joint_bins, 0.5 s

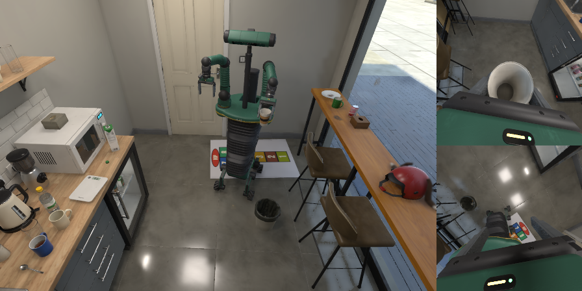R joints 5 -5 -3 84 0 101 -8, 375 -241 1308, 0 0 -100, 0 -100 0, 110. L joints 24 -18 7 115 19 45 -25, 487 262 1264, 65 0 -76, 0 -100 1, 79. Torso joints 660. Base. Camera 1977 468 2176, -73 -28 -63, -36 93 0

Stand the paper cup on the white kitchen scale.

128 128 128 128 128 128 128 255 128 128 128 128 128 128 128 179 128 191 123 111
